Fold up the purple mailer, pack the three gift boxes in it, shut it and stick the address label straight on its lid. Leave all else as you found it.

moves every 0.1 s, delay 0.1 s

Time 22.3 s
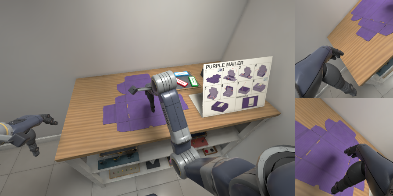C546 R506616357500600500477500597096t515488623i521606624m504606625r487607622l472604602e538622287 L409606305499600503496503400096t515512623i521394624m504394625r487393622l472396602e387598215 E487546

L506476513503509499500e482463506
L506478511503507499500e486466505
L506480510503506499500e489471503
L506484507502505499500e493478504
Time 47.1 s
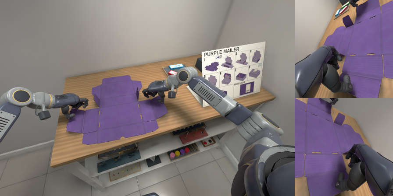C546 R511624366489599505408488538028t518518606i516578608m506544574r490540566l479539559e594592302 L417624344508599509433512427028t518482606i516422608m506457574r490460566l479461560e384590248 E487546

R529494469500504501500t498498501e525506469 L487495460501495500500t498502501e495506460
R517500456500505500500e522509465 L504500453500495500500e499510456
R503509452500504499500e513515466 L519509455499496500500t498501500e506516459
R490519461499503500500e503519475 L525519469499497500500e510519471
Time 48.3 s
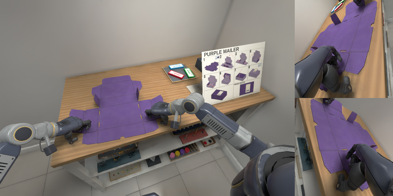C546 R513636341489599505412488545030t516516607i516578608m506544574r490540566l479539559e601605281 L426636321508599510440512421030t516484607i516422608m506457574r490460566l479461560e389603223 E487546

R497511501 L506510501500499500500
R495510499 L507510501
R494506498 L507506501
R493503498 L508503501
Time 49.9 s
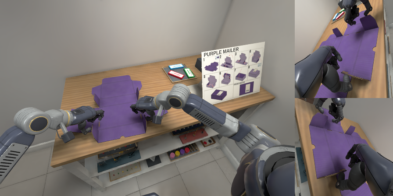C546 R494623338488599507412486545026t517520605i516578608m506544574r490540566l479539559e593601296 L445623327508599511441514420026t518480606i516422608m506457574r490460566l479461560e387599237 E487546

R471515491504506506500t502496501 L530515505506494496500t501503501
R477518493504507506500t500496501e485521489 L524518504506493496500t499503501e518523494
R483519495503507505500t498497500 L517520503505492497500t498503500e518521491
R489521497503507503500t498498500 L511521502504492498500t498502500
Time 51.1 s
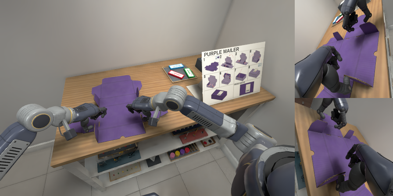C546 R493620338486599508411484542031t516515607i516578608m506544574r490540566l479539559e592601297 L446618328507599511436513425030t516485607i516422608m506457574r490460566l479461560e386597240 E487546

R511484489510478493500 L505485520490522514500
R508492485513479494500e509486501 L509491522490522516500e512458559
R507495484513481494500 L508492521491521516500e519460555
R507496485511483495500 L507493519492518514500
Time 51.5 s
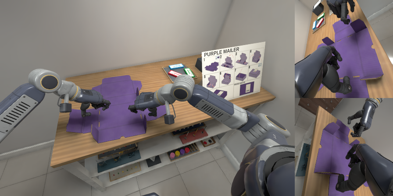C546 R497613334491598520401489510030t516516607i516578608m506544574r490540566l479539559e597592300 L446612336487599496414487450030t516484607i516422608m506457574r490460566l479461560e386579263 E487546

R506496487510485495500 L506494516493516512500
R504497490508488496500 L505495512495513510500
R503498492506491497500 L503497508496509507500
L501498504498505504500
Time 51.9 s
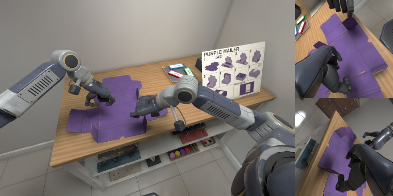C546 R500612330492594532401496488030t516516607i516578608m506544574r490540566l479539559e599588300 L448609343469595491409468473030t516484607i516422608m506457574r490460566l479461560e396567280 E487546

L500499501
hold
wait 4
L500500498
hold
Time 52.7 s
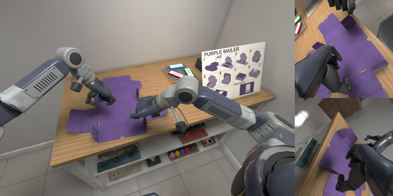C546 R500612329492594533401497486030t516516607i516578608m506544574r490540566l479539559e600588300 L448609344467594491409466476030t516484607i516422608m506457574r490460566l479461560e398565282 E487546

hold
hold
Lt504498501i500497501m500500501
Lt528484504i500481506m500501515r500500505l500500501
Lt547464497i502460505m498471545r498491535l500500514
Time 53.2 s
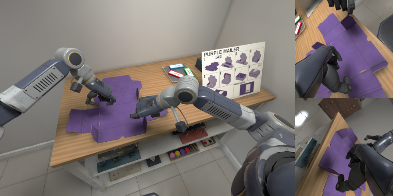C546 R500612329492594533401497486030t516516607i516578608m506544574r490540566l479539559e600588300 L448609344467594491409466476029t518483608i516420609m506457575r490460566l479461560e398566282 E487546

Lt549445482i506449495m497419544r494448554l492479540
Lt525436468i508458486m499398515r492404531l482436537
Lt496444468i508479489m501422487r494405497l481423514
Lt485465478i506490492r498443476l487438487
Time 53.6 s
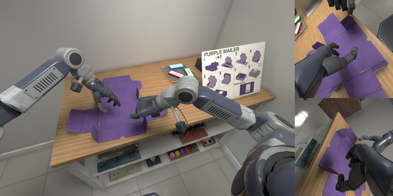C546 R500612329492594533401497486030t516516607i516578608m506544574r490540566l479539559e600588300 L448609344467594491409466476039t574421588i522365604m504370620r483391620l467423605e398566282 E487546

Lt489485490i503494494m500490491l497475486
L500500499t492495499m500493493r500495494l500492493
Rt500500501i499501502 Lr500498498l500496496
Rt501496508i498506510
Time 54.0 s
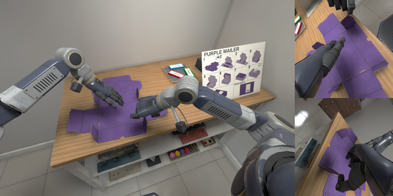C546 R500612329492594533401497486030t516516607i516578608m506544574r490540566l479539559e600588300 L448610344467594491409466476029t558397573i526357597m504349604r482356598l460380588e398566282 E487546

Rt502487515i499517516
Rt499478514i500521513
Rt498478508i501516506 Lt499500500
Rt499486502
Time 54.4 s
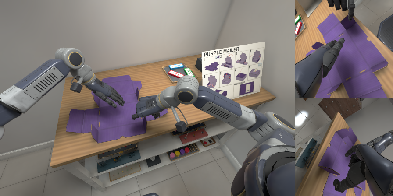C546 R500612329492594533401497486057t517499623i515599624m506544574r490540566l479539559e600588300 L448610344467594491409466476029t556396574i526357597m504347602r482355597l460378586e398566282 E487546

Rt500494500i501505500
Rt499497499
Rt499498499
hold
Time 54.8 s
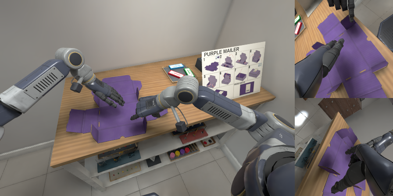C546 R500612329492594533401497486071t515489623i516606624m506544574r490540566l479539559e600588300 L448610344467594491409466476029t555396574i526357597m504347602r482355597l460378586e398566282 E487546

hold
hold
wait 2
R500502499t500503501i499498501 L500512499
R500504499t500505502i499495502 L500525500
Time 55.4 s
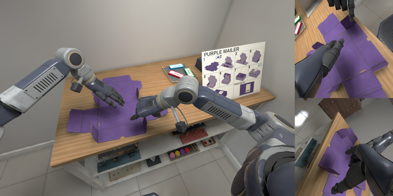C546 R500612329492594533401497486072t515488623i516606624m506544574r490540566l479539559e600588300 L448610344467594491409466476029t555396574i526357597m504347602r482355597l460378586e398566282 E487546

R500505499 L500533500e501514498
R500505499t500506501 L500535500
R501505499t500506501i500496501 L499532500
R501505500t500515502i500486503m500500497r500501498l500500498 L499525499
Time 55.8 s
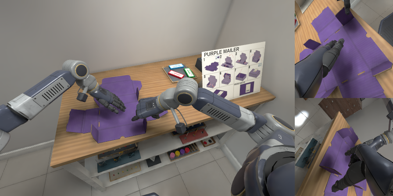C546 R500614329492594533401497486064t515493625i515600625m506544574r490540566l479539559e600589299 L448623344467594491409465476029t555396574i526357597m504347602r482355597l460378586e398572281 E487546

R500504500t500503500i500496500m500500499r500500501l500500501 L498518499
R500504499t500502500i500497500r500500501l500500501 L498513499
R500505499t501513501i501488501m500500499r500500499l500500499 L498510499
R501505499t500500499i500501499m500500501r499500500l501500500 L497509498
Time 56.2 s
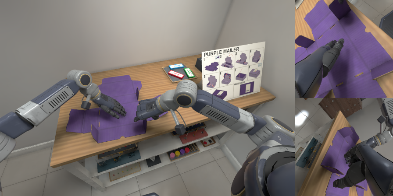C546 R500616329492594533401497486053t515501625i515593627m506544573r490540566l479539560e600591298 L447632344467594491409466476029t555396574i526357597m504347602r482355597l460378586e399577280 E487546

R501505499 L496509498
R500505500t499497498i499504498r500500501l500500501 L497511498
R500505500t500500499i500500499 L497513498
R500505500t500503500i500494500 L497514498m499503504
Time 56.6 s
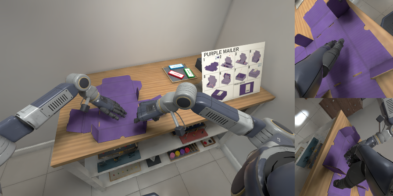C546 R500619330492594533401497486050t515503625i515592626m506543574r490540566l479539559e600592297 L446635345469595492409468475031t555396574i526357597m505343597r482355597l460378586e398580279 E487546

R501505501t500505500i500497500 L499513498m499507509
R501505501i500496500 Lm499508511
R501506501t500504500i500497500 Lm498510512
R501506501t500504500i500493500 Li500501501m498510512
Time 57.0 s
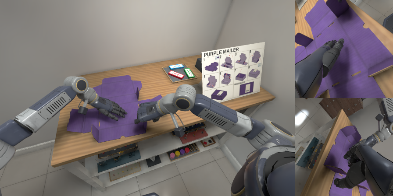C546 R500621330492594533401497486043t515508624i515587626m506544574r490540566l478539560e600594296 L445637345473596494407472475033t555396574i527356596m505341594r482354596l460378586e398582278 E487546

R502505501t500504500i500496500 Lm498510512
R502505500i500496500 Lm498512514r500501501
R501505500t500503500i500496500 L500509498m497512515r500501501
R500505500t500507500i500495500 Li500501501m497513515e506492510
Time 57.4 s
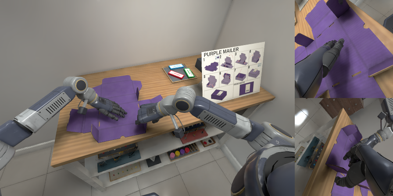C546 R501623330492594533401497486036t515512624i515582626m506544574r490540566l478539560e600595295 L446637345473596494407473475032t555396574i527357597m505342595r482355597l460378586e397582278 E487546

R500505501t500503500i500495500 L500509498i500500501m497512514
R501505501t500507500i500494500 Li500499500m497515516
R501505501t500503500i500494500e502499498 Lm497515516
R501505500t500504500i500494500 Li500499499m497516517r500499500
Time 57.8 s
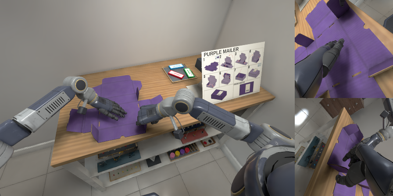C546 R501625330492594533401497486028t515517624i515576626m506544574r490540566l478539560e600596294 L446636345474596495407473475032t555396574i527356597m505342597r482356598l460378586e397581278 E487546

Rt500504500 Li500499498m497516516
Rt500504499i500494499
Rt500511498i501488497m500500497r500500497l501501498 Lm497516517
Rt500502500i500501500m500500501r500500501l501500500 Li500499498m497517517
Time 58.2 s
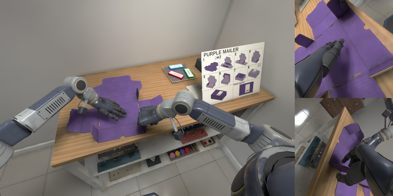C546 R501627330492594533401497486019t515522624i515569626m506543574r490540566l478539560e600596294 L446636345474596495407473475031t555396574i527357598m505344598r482355597l460378586e397581278 E487546

Rt500501501i500501501m500500501r500500501 Li500499498m497518518
Rt500499501i500501501r500500501
Rt501507499i501491498m500500498r500500498l500500498 Lm497519518
Rt500502499i500497499m500501500r499500500l499500500
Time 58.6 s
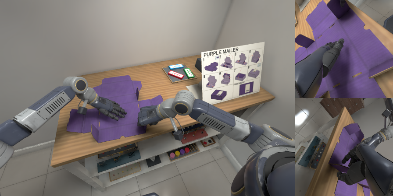C546 R501627330492594533401497486015t515526624i515567626m506543574r490540566l479539560e600596294 L446636345474596495407474475030t555396574i526358600m504344599r482355598l460378586e397581278 E487546

Rt500508498i500493498m500500499r500500499l500500499 Lm497520518
Rt499501501i499501501m500500501r500500501l500500501 Lm497520518
Rt500502500i500499500 Lm497520518
Rt501509498i501492498m500500498r500501498l500500499 Lm498521519
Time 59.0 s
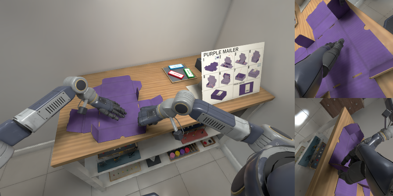C546 R501627330492594533401497486005t515532623i516560624m506544573r490540565l479539559e600596294 L446636345474597495407474475029t555396574i526359600m504345600r482355598l460378586e397581278 E487546

Rt500501500i500499500m500500501r500500501l500500501
Rt501508498i501493498m500500499r500500499l501500499
Rt499497501i499504501m500500502r500500501l501500501 Lm498521519
Rt500505499i500496499m500500499r500500499l500500499 Lm498522519
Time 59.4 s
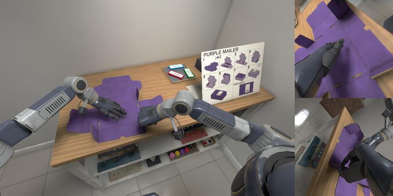C546 R501627330492594533401497486000t516537623i516556623m506543573r490540565l479539559e600596294 L446636345474597495407474475029t555396574i526359600m504345600r482355598l460378586e397581278 E487546

Rt499497501i499504501m500500501r500500501l500500501 Lm498522520
Rt501507498i501494498m500500499r500500499l500500499
Rt501514495i502487495m500500497r500500497l501500497
Rt502517493i503484493l501500497 Lm498523520
Rm500500497r500500497
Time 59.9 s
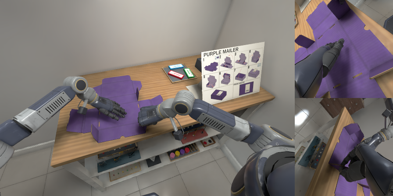C546 R501627330492594533401497486000t516540622i517554623m507544571r490540563l479539557e600596294 L446636345474597495407474475029t555396574i526359600m504346601r482355598l460378586e397581278 E487546

Rt502515494m500500497r500500497l501501498
Rm500500497l501501498
Ri503486494m500500497r500500497l500500498 Lm498524520
Rm500500497r500501497l500500498
hold
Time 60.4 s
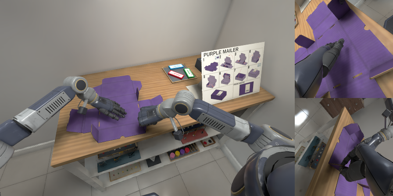C546 R501627330492594533401497486000t516541622i518554623m507544567r490540560l479540554e600596294 L446636345475597495407474475029t555396574i526359600m504346601r482355598l460378586e397581278 E487546

R500500500i500485493m500500497l500501498
R498497504497500499500r499501498
R497493510494500499500
R495491516493500498500m500501499r500501499l500501499
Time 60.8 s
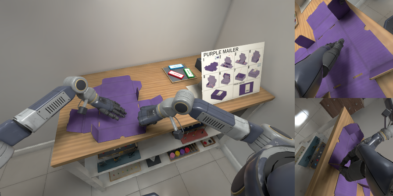C546 R500626331492594532401497486000t516541622i517554623m507544564r490541557l479540552e599595295 L446636345475597495407474475028t555396574i526359600m504347602r482355598l460378586e397581278 E487546

R494490519493500498500
R494492522492500498500t501515494m500501499r500502499l500501499
R494494522492500498500 Lm500523520
R494497523492500498500
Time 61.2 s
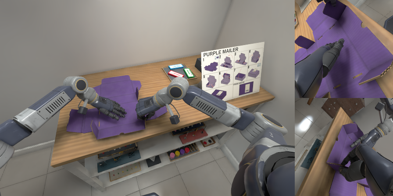C546 R498623338495598520401498486000t517541622i517553623m507545563r490542556l478541551e594591304 L446636345475597495407474475028t555396574i526359600m503347602r482355598l460378586e397581278 E487546

R493500524492500498500 Lm501523519
R493503523492501498500
R494506522492501498500e483493514
R495510521492500498500e483494513
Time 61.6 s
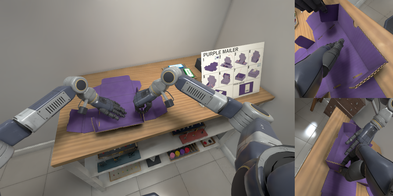C546 R496622346498600507401499486000t517540622i517553623m507545563r490543556l478542551e586587311 L446636345475597495407474475028t555396574i526359600m503347602r482355598l460378586e397581278 E487546

R496513520493500498500e482497511 Lm501523519
R497514517495500498500e484499508
R497514513496500499500i502487495
R499509508t501514495i502489496
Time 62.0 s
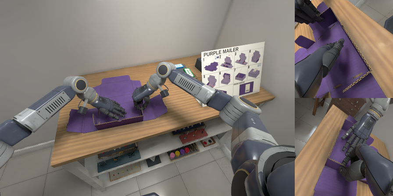C546 R494626353501600497401500486000t516540622i517553623m507545563r490543556l478542551e579585316 L446636345475597495407474475028t555396574i526359600m504347602r482355598l460378586e397581278 E487546

R500503503t500510496i501492497 Lm501523519
Rt500503499i500497499
R500499502t501500500i500499500
R499497508503501500500t500499500i500501500
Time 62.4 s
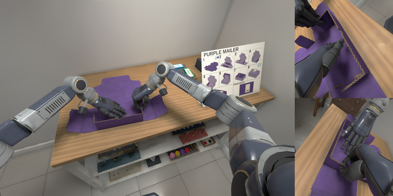C546 R494627355501600495401500485000t516540623i517553623m507545563r490543556l478542551e577585317 L446636345475597495407474474028t555396574i526359600m504347602r482355598l460378586e397581278 E487546

R497495516506500501500t499501499i500499499
R495493524508500502500t499500499i500500499
R494491531511500503500t499494501i499506501m500500502r500499502l500499501
R493492538513500503500t500491502i499508502m500497504r500496504l501498505e488491508
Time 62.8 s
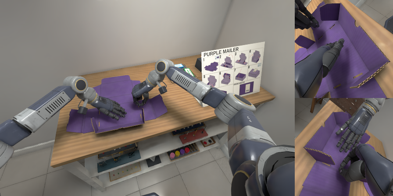C546 R493625362499600502401500486000t516539622i517553623m507545563r490543556l478542551e575584318 L446636345475597495407474474028t555396574i526359600m504347602r482355598l460378586e397581277 E487546

R491496543513500502500t500491502i499509502m500500505r500499505l500499504e483490509
R491504542510500502500t499494501i499506501m500500504r500499503l501498504e478494508
R492509536508500502500i499504501m499500507r500501504l500499504
R493510528506500501500t499498500r500500504l501499504
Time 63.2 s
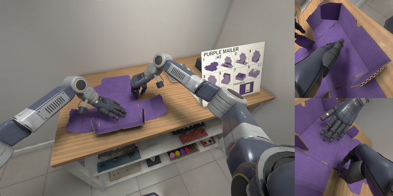C546 R489623380495598519401498486009t516530624i516563625m507544567r490541560l478540555e568580322 L446636345475597495407474474028t555396574i526359600m504347602r482355598l460378586e397581277 E487546

R495509520504500501500i500501500m500500505 Lm501524520
R497505511t500499500r500500502
Rr500500502l500500501
Rr500499501
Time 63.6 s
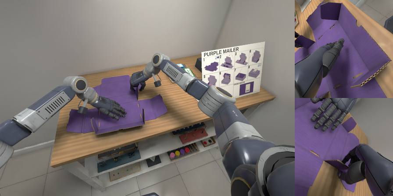C546 R487627390494597525401498485011t515528624i515565625m507543574r490541564l479539559e561580323 L447636345475597495407474474029t555396574i526359600m505347602r482355598l460378586e397581277 E487546

Rr500499501
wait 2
R500501500
hold
Lm500524520
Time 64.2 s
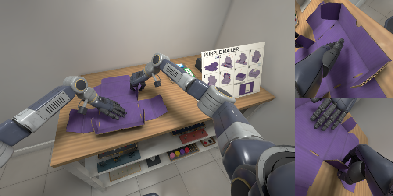C546 R487627390494597525401498485011t515528624i515565625m507544574r490540566l479539560e561580323 L447636345475597495407474474029t555396574i526359600m505347602r482355598l460378586e397581277 E487546

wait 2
R499500500t500502500i500499500
Rt501508498i501493498m500500499r500500499l500500499
R499500501t500504500i500496500m499500500r500500501l501500500
R499500501t500503501
R499500500500499500500r500500501l500500501 Lm501524520
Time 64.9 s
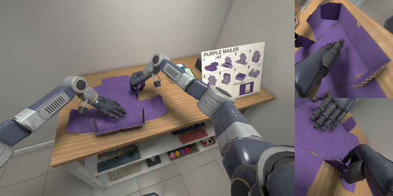C546 R487627390494597525401498485004t515533623i516561624m507544573r490540565l479539559e560580323 L447636345475597495407474474029t555396574i526358600m504347602r482355598l460378586e397581277 E487546

R499500500t500503501i500497501m500500501
R499500501t500506500
Rt500506499i500495500
R499500500t500506500i501494500
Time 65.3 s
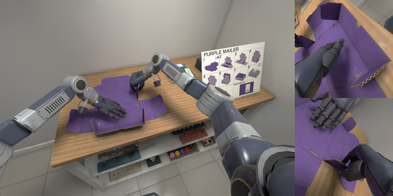C546 R486627390494597525401497485001t515535625i516560626m506543574r490540566l478539560e559580323 L447636345475597495407474474029t555396574i526358599m504347602r482355598l460378586e397581277 E487546

Rt500505500i501494500
R500497496502500500500t500504500i501494500
R501494491503500500500t500507497i501493497m500500499r500500499l501500499
R502492487503500501500t502515494i503485493m500500497r500500497l501500497
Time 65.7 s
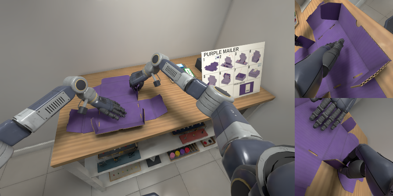C546 R486626390494596526401498485000t515540625i516555627m506544574r490540566l478539560e561580323 L447636345475597495407474474029t555396574i526358599m504346602r482355598l460378586e397581277 E487546

R503492484503500501500t503524489i504479489
R503493483504500501500t504524489i504479489m500500497r500500497l501500497e521503494
R503493482504500501500t504524490i503477489m500500497r500500497l501500497
R502495481503499501500m500500497r500500497
